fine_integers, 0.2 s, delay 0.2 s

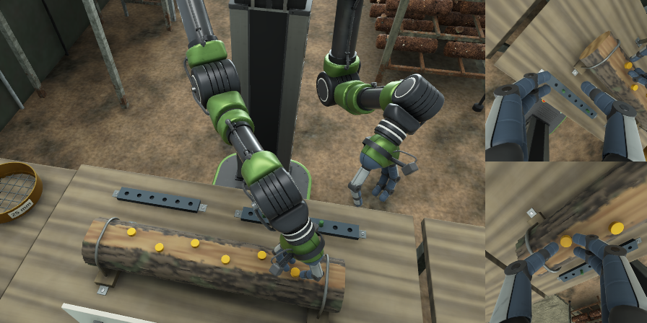R 649 190 163, 0 0 -100, -48 -88 0, 22, tips 0 -20 145, 12 18 147, -12 18 147. L 478 328 234, 34 3 -94, 61 -77 19, 46, tips 0 32 145, 12 -31 147, -12 -31 147. Base. Camera 993 159 945, -61 -15 -78, -21 98 -2
64909,19012,16317,30445,-7715,-8,2150,0,-2025,14540,1152,1825,14681,-1151,1845,14700,47820,32839,23352,28337,10272,5137,4592,0,3191,14544,1152,-3103,14668,-1151,-3120,14660,0,0,0

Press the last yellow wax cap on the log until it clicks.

63822,17034,15460,30406,-7847,-4,2073,0,-1925,14545,1151,1760,14680,-1151,1781,14698,47793,32793,23370,28346,10272,5148,4601,0,3202,14541,1151,-3096,14660,-1152,-3099,14652,-10,-6,0
